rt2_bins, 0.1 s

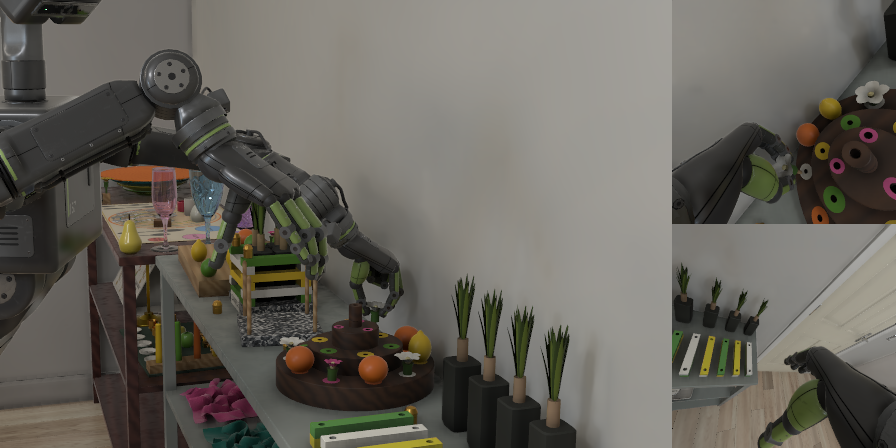R 433 -454 318, 0 0 -100, 98 -22 0, 96, tips 15 -12 123, 21 106 124, 4 106 125, -13 107 122, -28 104 102. L 567 135 98, -1 13 -99, -99 -12 -1, 13, tips 14 -31 124, 24 -59 124, 6 -60 125, -11 -43 56, -22 -42 51. Base. Camera 532 -1556 580, -2 98 -19, 100 2 1

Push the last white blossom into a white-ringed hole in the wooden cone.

0 128 128 128 128 128 128 0 128 128 128 128 128 128 128 128 128 128 128 128 128 128 128 129 128 126 128 128 128 255 128 128 128 128 128 128 128 128 128 128 128 128 128 128 128 128 128 128
